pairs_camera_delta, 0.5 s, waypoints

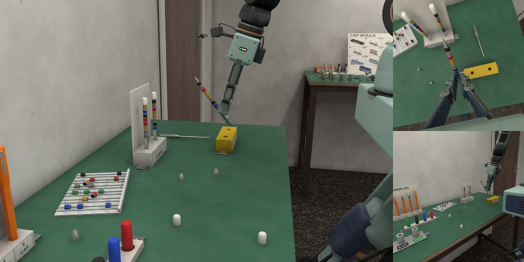R 73 -65 924, -28 90 33, 18 -29 94, 10. Base. Camera 340, 0 -96 -29

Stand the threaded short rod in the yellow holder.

position x=+34 y=-17 z=+111 rotation rx=+6.1 ry=-0.3 rz=+26.3 grip=-10 | base forward=+0 left=+0 turn_left=+0.0
